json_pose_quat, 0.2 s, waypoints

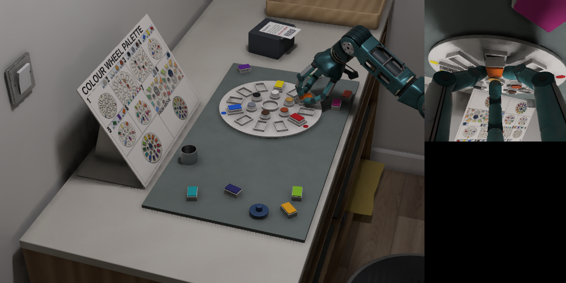R 447 -109 48, 55 21 -81, -11 98 18, 17, tips 0 -21 152, 17 10 152, -8 5 147. Base. Camera 104 1583 1121, 28 -76 -58, -94 -33 -3
{"arm": {"position": [0.447, -0.109, 0.048], "rotation": [0.293, -0.027, 0.950, 0.104], "gripper": 0.017, "thumb": [0.000, -0.021, 0.152], "index": [0.017, 0.010, 0.152], "middle": [-0.008, 0.005, 0.147]}, "base": [0.000, 0.000, 0.000]}

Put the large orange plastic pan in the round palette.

{"arm": {"position": [0.447, -0.111, 0.046], "rotation": [0.294, -0.016, 0.945, 0.139], "gripper": 0.002, "thumb": [0.000, -0.014, 0.149], "index": [0.007, 0.004, 0.147]}}
